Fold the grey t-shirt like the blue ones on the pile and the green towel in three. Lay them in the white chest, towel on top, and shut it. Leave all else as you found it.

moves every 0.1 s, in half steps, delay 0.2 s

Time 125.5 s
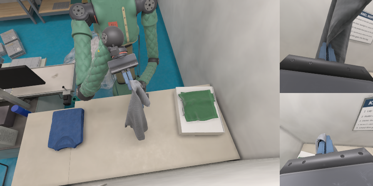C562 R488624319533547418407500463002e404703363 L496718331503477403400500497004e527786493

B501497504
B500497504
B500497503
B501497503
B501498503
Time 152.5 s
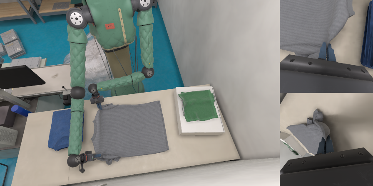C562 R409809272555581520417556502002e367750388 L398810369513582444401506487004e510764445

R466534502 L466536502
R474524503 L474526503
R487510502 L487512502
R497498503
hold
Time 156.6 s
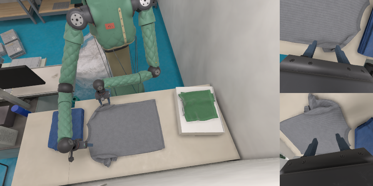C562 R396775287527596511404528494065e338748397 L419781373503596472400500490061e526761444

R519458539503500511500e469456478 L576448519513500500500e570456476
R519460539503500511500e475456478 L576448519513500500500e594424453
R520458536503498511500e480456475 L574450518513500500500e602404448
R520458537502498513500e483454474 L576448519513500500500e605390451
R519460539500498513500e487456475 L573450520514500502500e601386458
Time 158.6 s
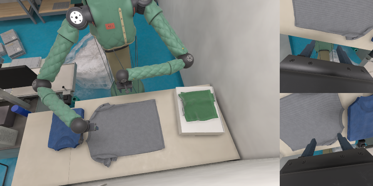C562 R407750310499599514400500490069e315717386 L465750384500600500400500490070e581712432

hold
hold
B503500500
B508500500
B514499500
B519499500
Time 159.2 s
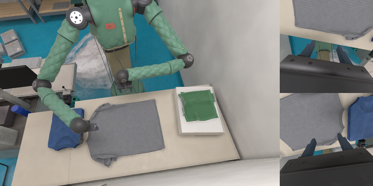C562 R408750309499599514400501490069e315717386 L465750384500600500400500491070e581712431

B522499500
B525499500
B526499501
B524499501
B521499500
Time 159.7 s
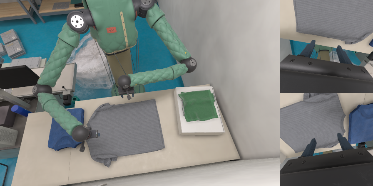C562 R412750297499599514400500490069e319717375 L469750372500600500400500490070e584712421

B516500500
B511500500
hold
hold
hold
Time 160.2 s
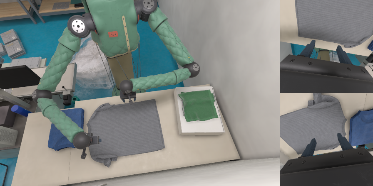C562 R415750289499599514400500490069e322717366 L472750364500600500400500490070e587712411

R503506497498500499480e516500488 L514508488500500500475
R506520487496500501500e512494487 L529522467
R506532479494500500500e510490486 L542534450
R507538477494500500500e514500490 L550540440
R506540479494500500500e519512493 L552542439500498500500
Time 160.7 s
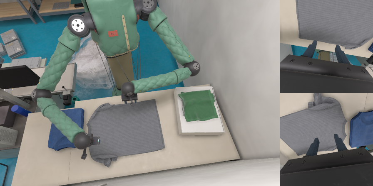C562 R415753288499599512400500490049e322716365 L476753360501600500400501490050e589712412

R506538481492500498500e521516494 L551540442
R505538478492500500500 L552540441
R504538480492500500500 L550540440
R505542478492500500500 L552540439498498501500
R505540476492500500500 L552540441
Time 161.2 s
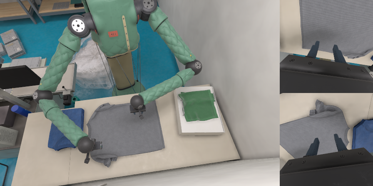C562 R417765281500600506401500490049e324717365 L490766342500600501401500490045e592713416

R507538477492500500500 L554542439e490500491
R507538477492500500500 L552540439
R507540477492500500500 L553540437
R505540478492500500500e534532498 L552542439
R506538479492500500500e536532498 L550540440498498499500
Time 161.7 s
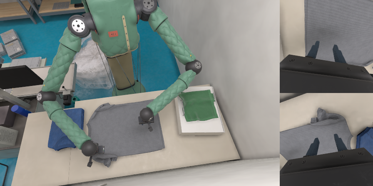C562 R418777274500600499401500490049e327721365 L505778324500600500401500489045e593713416

R506540479492502500500 L550538440
R505536478492502500500 L550538440
R506538479492500500500 L552540441
R505538476492500500500 L550540440500498500500e456504468
R505538478492500500500 L549540442e450502464
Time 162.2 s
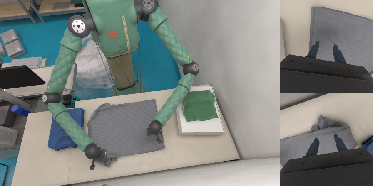C562 R419789267501600492400500491049e332727365 L519790307500600500401500488045e588715413

R505530483494500500500 L542532452
R505520489494500498500 L530522465
R501508496 L518508482
R499500502
L501496504
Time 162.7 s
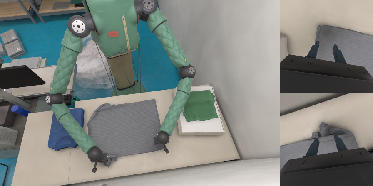C562 R420799261502599486400500491049e337731365 L530800293500600501401500487045e580716408

hold
hold
hold
R500496500 L498496499
R500496500 L498496499
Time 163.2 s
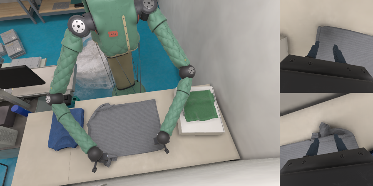C562 R420799261502599486400500491049e337731366 L530800293500600500401500487045e580716408

hold
R499496502
L501496502
hold
R502502501499500502512 L502502501500500500487
R503514497 L507514498
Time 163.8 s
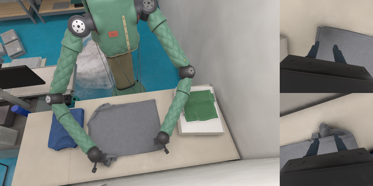C562 R420799261502599486400500491049e337731366 L530800293500600500401500487045e580716407

R506528494 L512528493498498499500
R510540488 L518538489
R510548486500500500500 L519544487
R508548488 L518548489500498500500
R507548490 L515548492
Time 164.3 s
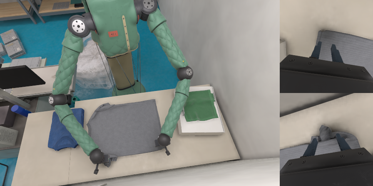C562 R422807258501599486400500491061e341733365 L533807290500600500401500486032e576718407

R504550493 L512548495e444516477
R503546497 L507542498e446512477
R500536500 L504534499
R501522502 L501522502
R501508504 L501508504
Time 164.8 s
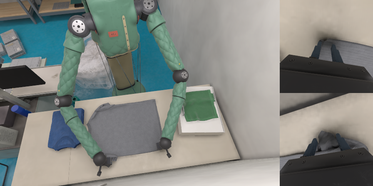C562 R422821255501599486400500490061e349738365 L536821287500600500401500485032e569722404

hold
hold
hold
hold
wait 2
R501496502
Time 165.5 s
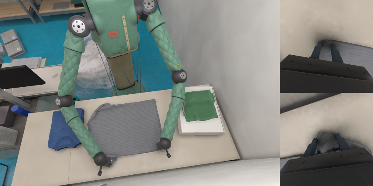C562 R423824256501599486400500490061e350739365 L536823287500600500401500485032e567724404

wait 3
R501498502 L501498502
R501502502 L501500502
R501502502 L501502504
R500500500 L501502504
R500502500 L501502502
L501502502
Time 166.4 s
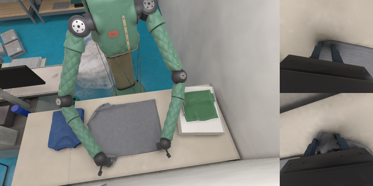C562 R423824256501599486400500491061e351739365 L536824288500600500401500485032e567724404

hold
L501502502
hold
hold
R501500502500500500490 L501502504500500500495
L499502504
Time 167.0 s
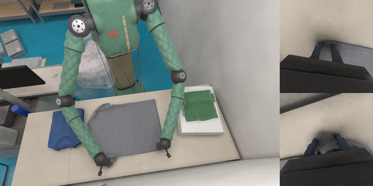C562 R423824255501599486400499491061e351739365 L536824287500600500401500485032e566724404

R499502502501500498490 L497502503500500500490
R499502504501500498490 L497500503
R501502504500500500490 L495500503499500502496
R501502504498500499490
R501502504499500498490 L494500505500500500495
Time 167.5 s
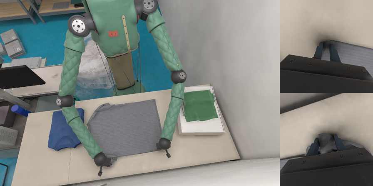C562 R423824255501599487400499491041e352739365 L536824287501600500401500485019e566724404

R499502504501500498490 L494500505
R501502504500500500490 L493500502500500500495
R501502502500500500490 L495502503
R501502502500500500490 L495502503499500502497
R501502504500500500491 L494500505
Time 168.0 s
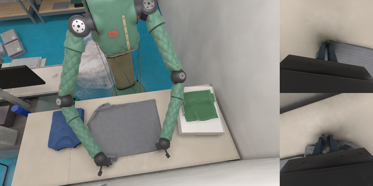C562 R423824255501599486400499491018e351739365 L535824287501600500401501485009e565724403

R501500504500500500494 L494500505500500500495
R501502504500500500495 L495500503
L495500503
hold
R499502502
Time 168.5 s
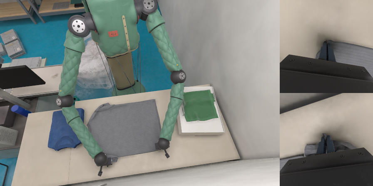C562 R423824255500599486400499491005e351739365 L534824287500600500401500485002e565724403

L499502504
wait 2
R496496499496502499500 L499500504
R494490494494506498500 L499498504
R491482487490508497500 L499496504
R493474483488510498500 L501494504501502502500
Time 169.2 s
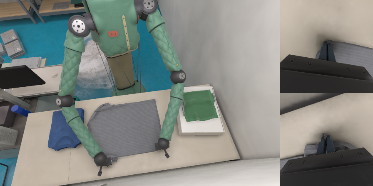C562 R422824255501599485400499492005e351739365 L534824287501600499401500485002e565724403

R491472483487512500500 L501492504
R489472482487512500500 L501490504
R487474481487510500500 L501490504
R484476483485510500500 L503490503
R481478481485510500500 L503492503
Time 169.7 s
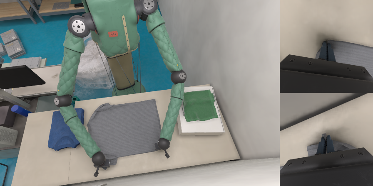C562 R419818249500597474400500502005e348738366 L534823287500600500401500486002e566724404

R481480481487510500500 L503492503
R486482485489508501500 L503492503
R491484489491506501500
R495490496
R499494502498502499500
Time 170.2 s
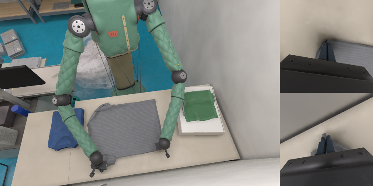C562 R415814244497593464401500510005e345738367 L534822287499600500401500486002e567724404

hold
hold
hold
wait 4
R500484508500498500500 L500490506498500499500
R497470516500496500500 L500484508494500498500
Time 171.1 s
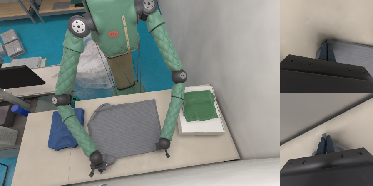C562 R414813243496593462401501511005e344738367 L534822287499600500401500486002e567724404

R497458522498494501500 L501478511490500497500
R498452527498494501500 L500474513488500498500
R499450531498494501500 L502474515488500498500
R496454534498492501500e479486500 L500476515490500499500
R496462541498492499500e474486504 L499480516490500499500
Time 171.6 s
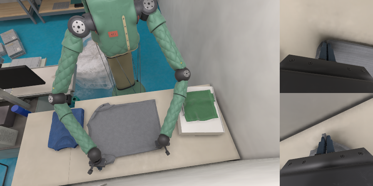C562 R414805248497592461400500507005e338735369 L534818289502600493401500485002e574723408

R495468544498494499500 L498482520492500500500
R495472549500494500500 L499484523492500500500
R497470551500494500500 L499484523492502500500
R497474551498494499500 L499486523492502500500
R496480553498494499500 L497486524492500500500e512498508
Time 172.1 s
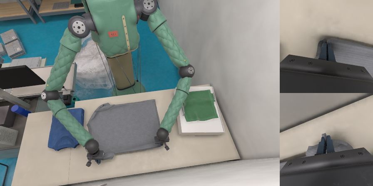C562 R412796260500591459400500500005e326731373 L534813294503599484401500486002e582723414

R494484555498496499500 L499488525492500500500
R496488555498496499500 L499490525492500500500
R496490555498494499500 L499492525494500500500
R495492557 L499494525494500500500
R495492557500496500500e479490514 L501494525494500498500
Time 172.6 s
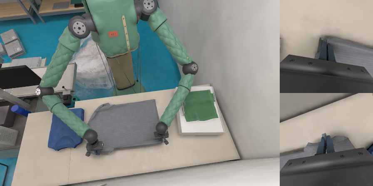C562 R411792274502591458400500495005e315728380 L533810300504597476401500486002e590723420

R496492555498494501500 L498494527492500498500
R497494545 L498494520494502500500
R498496535500498500500 L502496515496500501500
R499494518 L501496509
hold
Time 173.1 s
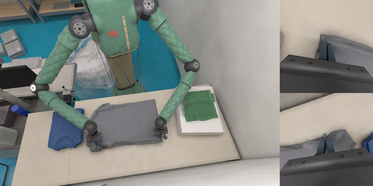C562 R409791288504590456400500491005e306725386 L532810306504596471401500486002e595724426

R501498502
hold
hold
R501496502500498500500 L501496502
R505496497 L504496501 B499501498
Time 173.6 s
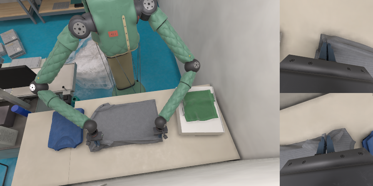C562 R409791289504590457400500491005e305724387 L532810306504595470401500486002e595724427

R509496492500498500500 L508496500 B498503496
R512496489 L511496499500498500500 B496505494
R516494488500498500500 L513496498500496500500 B495506493
R517494484498496499500 L516496496 B494507492
R516496482498496499500 L516496496500498500500 B494507492
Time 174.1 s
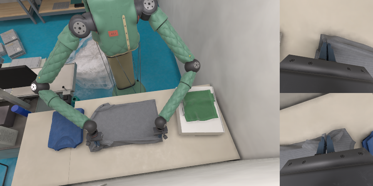C562 R409791288504590457400500491005e306725388 L532810306504595470401500486002e595724427

R516498482500496500500 L514498496500496500500 B494507492
R516498482500496500500 L514498496 B494507492
R514496481 L514498496500496500500 B494507492
R512494487500498500500 L511496497 B495505493
R511496493 L509496499 B496504495
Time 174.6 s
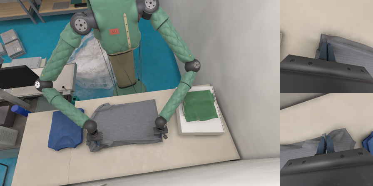C562 R409791289504590457400500490005e310727394 L532810306504595471401500486002e596723426

R506498495500498500500 B498503497
hold
R502496501
R502496501 L504498501
R502496501 L503496503498498499500 B499501499
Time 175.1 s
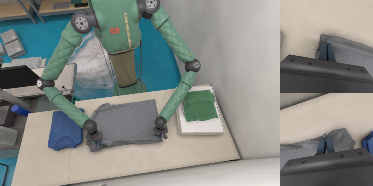C562 R409791289504590457400500490005e312728396 L532809306504595471401500487002e596723426

R502494501 L503496503
R504494501 B499501498
R504494499 L506496502 B499501498
R505496497500498500500 L504498499 B498502498
R506496495 L506498500 B498502498
